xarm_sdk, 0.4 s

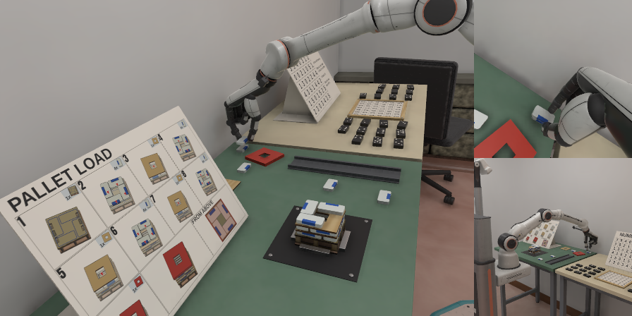R 898 -123 52, 1 0 -100, 100 -3 1, 9, tips 21 42 176, 22 84 178, 9 61 100, -14 57 90, -30 56 81. Base. Camera 419 871 483, 41 -81 -42, -90 -42 -9
arm.set_servo_cartesian([897.8, -123.5, 51.8, 179.4, -0.2, 88.0])
arm.set_gripper_position(57)
arm.move_thumb(21.1, 42.3, 176.5)
arm.move_index(22.3, 84.2, 177.7)
arm.move_middle(9.4, 61.0, 100.5)
arm.move_ring(-13.9, 56.7, 89.6)
arm.move_little(-29.8, 56.1, 80.7)
base.move(0.0, 0.0, 0.0)

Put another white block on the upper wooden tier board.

arm.set_servo_cartesian([841.2, -47.3, 83.9, 179.6, 0.0, 88.1])
arm.set_gripper_position(0)
arm.move_thumb(22.0, 52.8, 173.9)
arm.move_index(23.4, 74.0, 175.1)
arm.move_middle(9.5, 61.5, 93.5)
arm.move_ring(-13.8, 57.9, 83.1)
arm.move_little(-29.7, 57.8, 75.4)
base.move(0.1, 0.1, 0.0)
